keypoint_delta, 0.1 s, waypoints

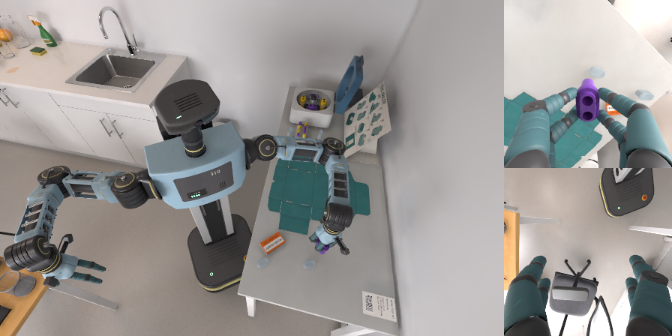R -558 823 207, 0 100 0, 100 0 5, 112, tips 19 -66 131, 19 66 131, -19 66 131, -19 -66 131. L 259 893 339, 1 100 -1, -92 0 -40, 25, tips 19 20 130, 19 -21 131, -19 -20 131, -19 20 131. Base. Camera 1094, -1 79 61, 100 1 0

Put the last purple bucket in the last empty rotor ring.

R501500501500499499500499500t500500500i500500500m500500500r500500500 L501500501512499505484499493t499488497i501520492m501518493r501482493 B436579612
